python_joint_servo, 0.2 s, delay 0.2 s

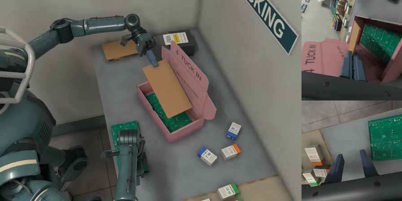R joints 102 57 -103 125 91 -92 76, 361 -243 834, -2 -15 -99, 15 98 -15, 35. L joints 77 41 -73 63 142 -68 14, 600 143 927, 10 -92 -37, -4 37 -93, 2. Torso joints 262. Base. Camera 257 -652 1821, 23 56 -80, 92 -39 -1
right.servo_j([1.780, 0.997, -1.803, 2.188, 1.590, -1.609, 1.326])
right.gripper.move(0.035)
left.servo_j([1.352, 0.719, -1.268, 1.099, 2.477, -1.179, 0.246])
left.gripper.move(0.002)
torso.move(0.262)
base.move(0.000, 0.000, 0.000)

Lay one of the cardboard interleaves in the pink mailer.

left.servo_j([1.233, 0.661, -1.249, 1.051, 2.452, -1.132, 0.147])
left.gripper.move(0.000)
